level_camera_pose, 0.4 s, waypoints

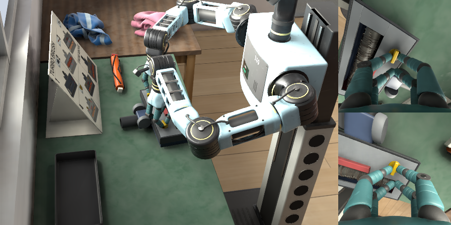R -15 1037 1389, 0 100 0, -61 0 79, 6, tips 18 -12 130, 19 10 131, -19 6 129, -19 -7 129. L 6 1039 1227, 0 100 0, -69 0 -72, 10, tips 18 13 131, 19 -13 131, -19 -5 128, -19 5 128. Base. Camera 1905, 2 63 77, 100 -4 0
R496759597500600500439500579006t500500500i500500500m500500500r500500500 L502760557500600500431500428010t500500500i500500500m500500500r500500500 B500500500

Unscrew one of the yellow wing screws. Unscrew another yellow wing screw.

R497756596500600500463500593021t500493501i500510501m500512502r500489502 L503757557500600500413500450020t501505500i500495500m500487502r500513502
